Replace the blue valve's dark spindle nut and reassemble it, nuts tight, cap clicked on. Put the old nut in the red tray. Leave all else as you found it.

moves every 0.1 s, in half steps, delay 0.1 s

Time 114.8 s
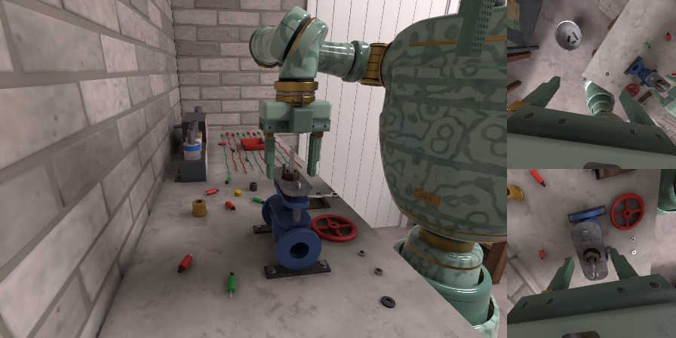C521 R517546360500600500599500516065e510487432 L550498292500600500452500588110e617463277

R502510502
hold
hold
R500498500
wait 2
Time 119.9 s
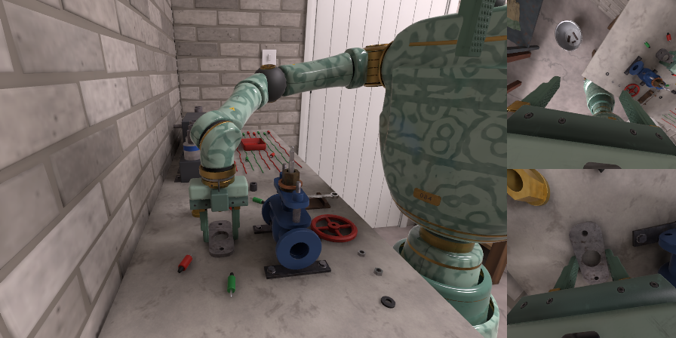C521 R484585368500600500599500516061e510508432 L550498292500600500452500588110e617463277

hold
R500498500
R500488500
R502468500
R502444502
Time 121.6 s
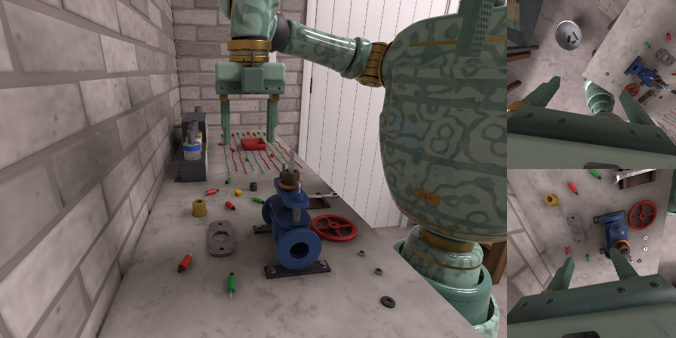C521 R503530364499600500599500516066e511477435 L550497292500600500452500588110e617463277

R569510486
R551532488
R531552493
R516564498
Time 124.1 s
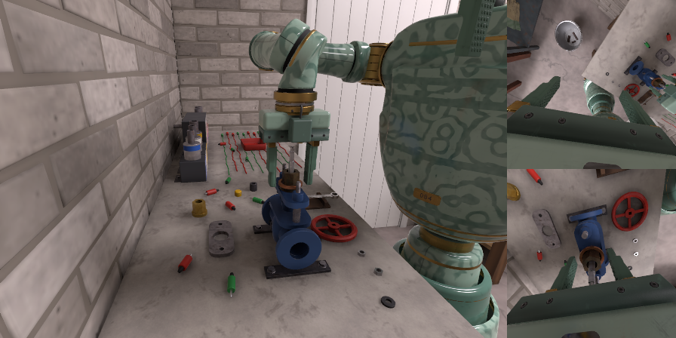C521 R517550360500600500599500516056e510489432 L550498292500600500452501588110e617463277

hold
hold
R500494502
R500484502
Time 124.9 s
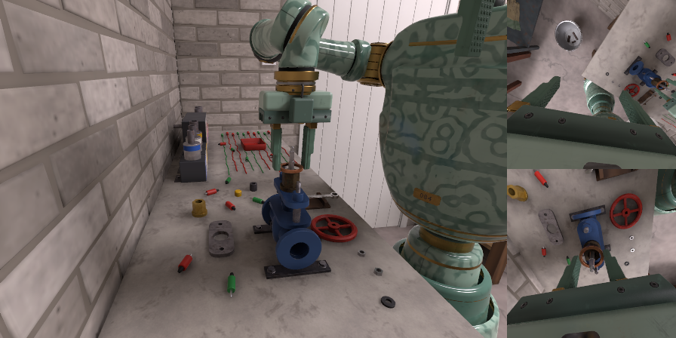C521 R517540360500600500599500516042e511484432 L550498292500600500452501588110e617463277

R498434510500508500500
R488454528500522500500
R479478548500542500500
R471496563500566498500
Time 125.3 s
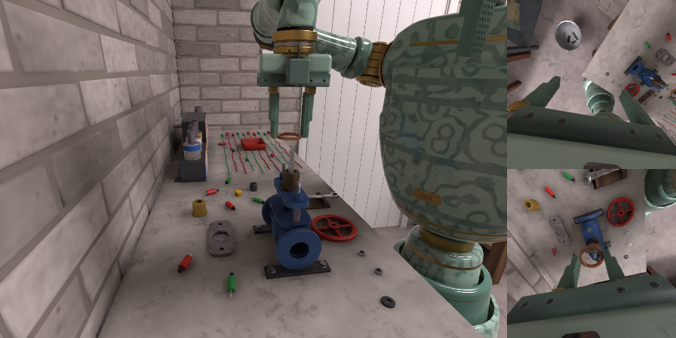C521 R514527366500600500600500498042e511476438 L550498292500600500452500588110e617463277

R468516568500584498500
R469532565502594500500
R474544557502598500500e492548554
R477554548500600500500
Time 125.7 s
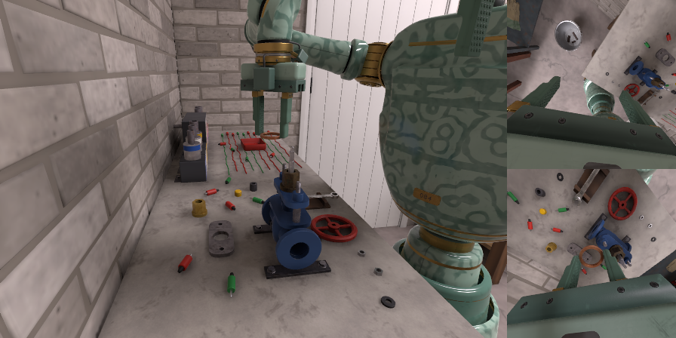C521 R508532378500600500582500443042e510480449 L550498292500600500452500588110e617463277

R480564539500600500500
R485572533500598500500
R489574524500598500500
R493576519500600500500
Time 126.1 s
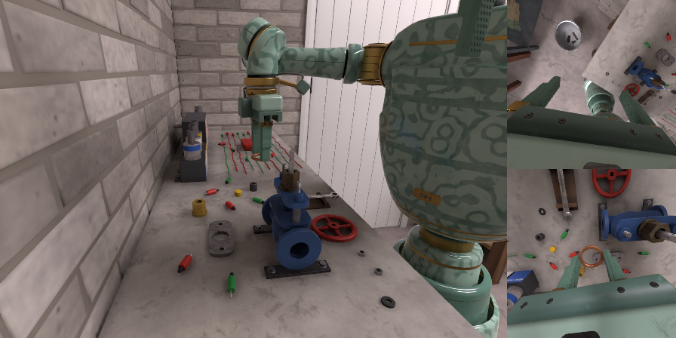C521 R504547386500600500521500402042e509493458 L550498292500600500452500588110e617463277

R492576515500600500500
R494578511500600500500
R497578509500594500500
R499578506500580500500
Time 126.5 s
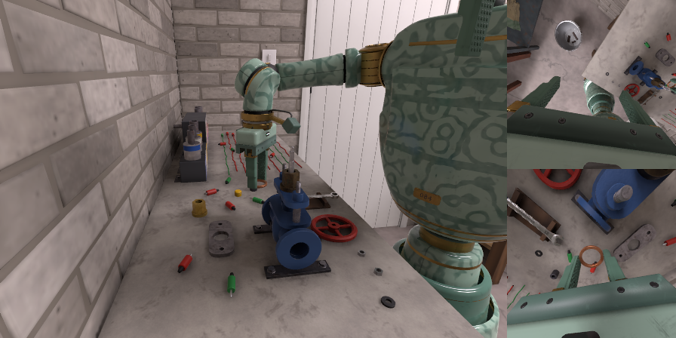C521 R502564389501600500449500414042e510506461 L550498292500600500452500588110e617463277

R499576504500560502500
R498574500498536502500
R500560500498516500500
R502540502500506500500
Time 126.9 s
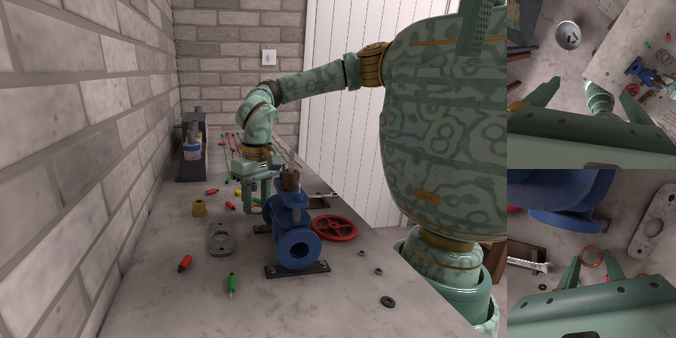C521 R502582390500600500420500440042e513520461 L550498292500600500452500588110e617463277

R502520502
R500508500
hold
hold
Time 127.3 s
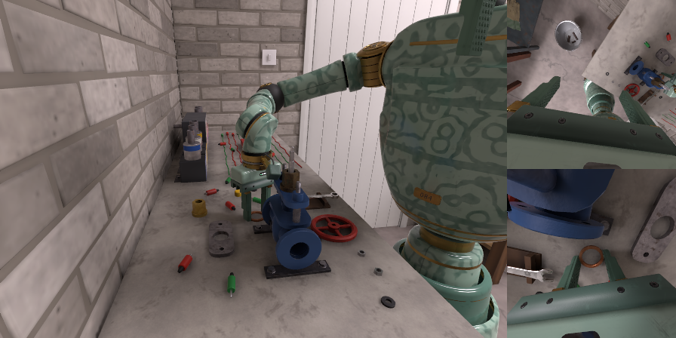C521 R502584390500600500419500441042e513521461 L550497292500600500452500588110e617463277

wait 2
R500508502500498500514
hold
R500506500
hold
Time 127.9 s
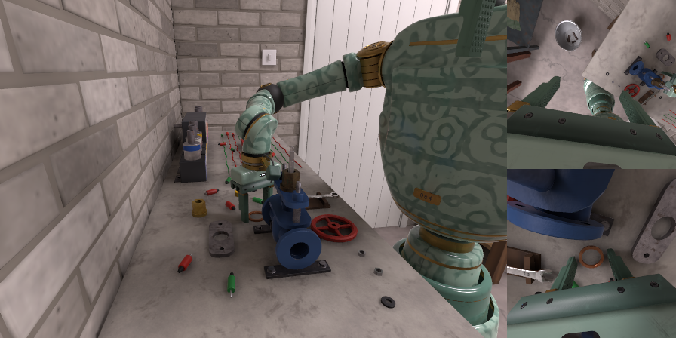C521 R502584390500600500419501441056e513521461 L550498292500600500452500588110e617463277

R502498500
R502490500
R500470500498502500500
R502446500498504500500
R504426499500508500500
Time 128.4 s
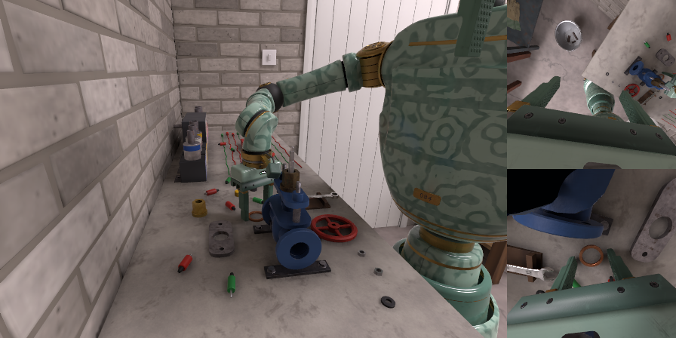C521 R502582390500600500419500441056e513520461 L550498292500600500452501588110e617463277

R503410495500514500500
R506402489500520500500
R510402484502524500500
R515404476502526500500
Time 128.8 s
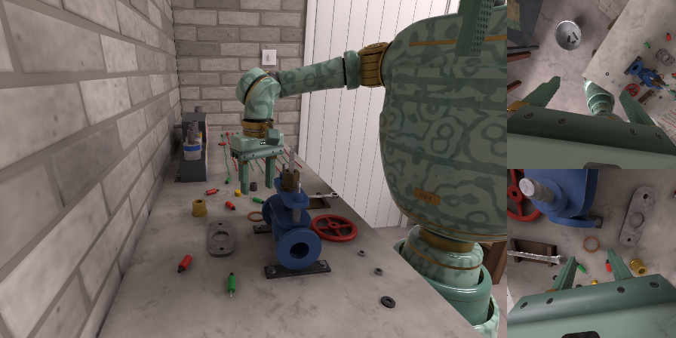C521 R503561388500600500412500452056e510508460 L550498292500600500452501588110e617463277

R517406467500528500500
R523416454500528500500
R531430441500528500500
R538448428500526500500
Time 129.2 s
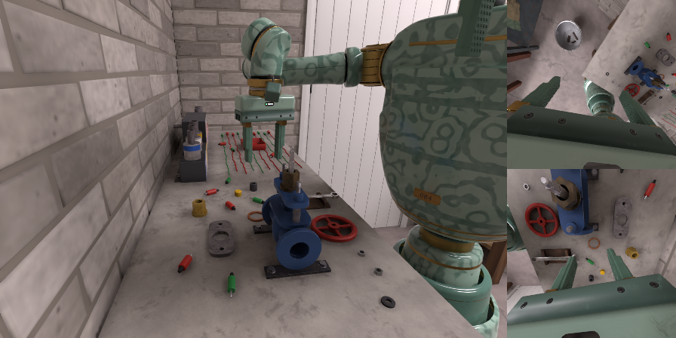C521 R506543381500600500405499469056e508501452 L550498292500600499452501588110e617463277

R539468421500524500500
R536490428500520500500
R530510443500512500500
R521520464498506500500
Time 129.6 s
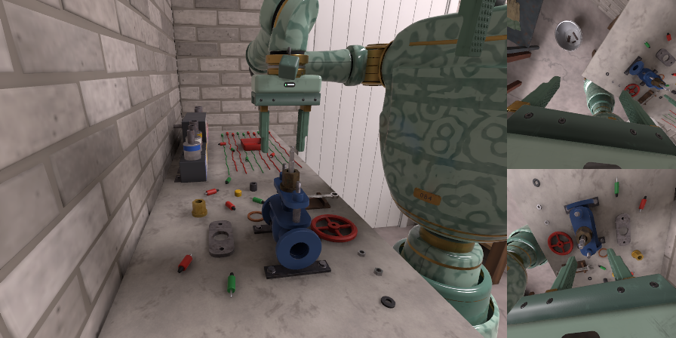C521 R514536365500600500401500487056e509497435 L550498292500600500452501588110e617463277

R508522485
R502518498
hold
R500500500500500500500
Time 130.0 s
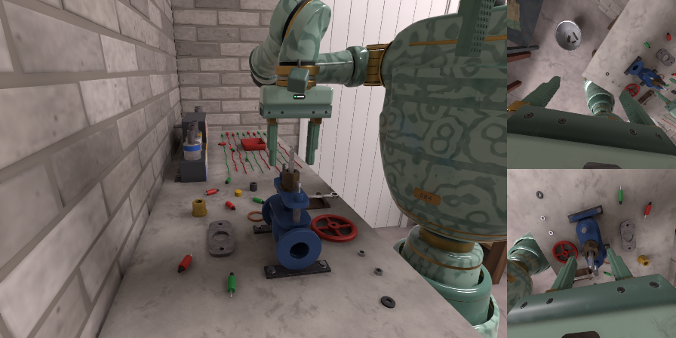C521 R517540361500600500401500490056e510501431 L550498292500600500452501588110e617463277

R502498500
hold
hold
hold
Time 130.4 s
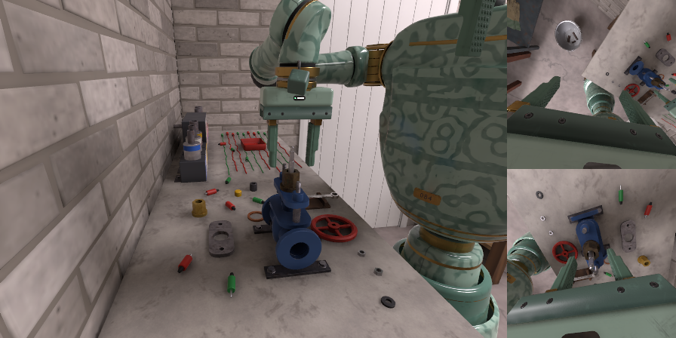C521 R517541360500600500401500490056e510501430 L550498292500600500452500588110e617463277

R500514502500494500487
R500528502500490500500
R500532502
R502528500500498500500
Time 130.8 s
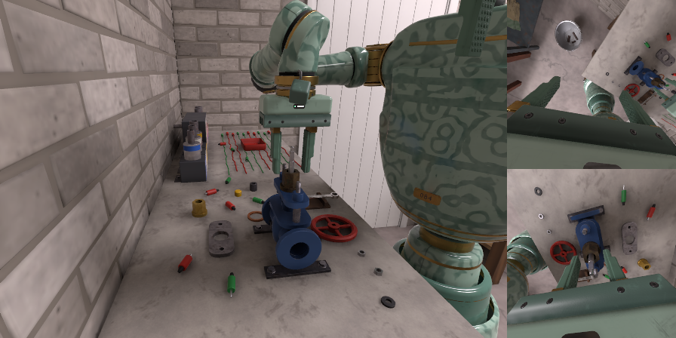C521 R517545361500600500401500485043e510503431 L550498292500600500452500588110e617463277

R502516500
hold
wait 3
R500500502500500500473
hold
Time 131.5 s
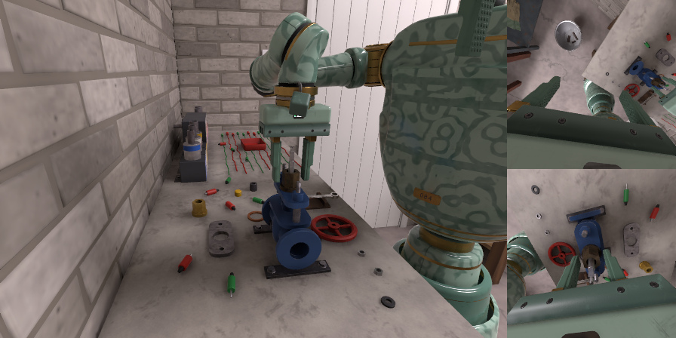C521 R517548361500600500401500485043e510505431 L550498292500600500452500588110e617463277

hold
hold
R500498500500474500500
R500498500500430500500
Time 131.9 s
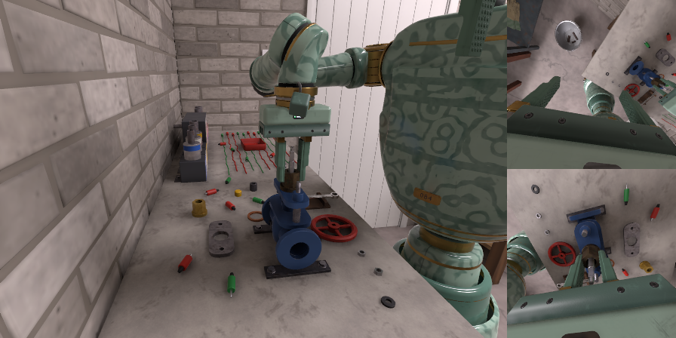C521 R517548361500600500401500485026e510505431 L550498292500600500452500588110e617463277

R500496500500398500500
R500496500500386500500
R500496500500386500500
R502496500500386500500
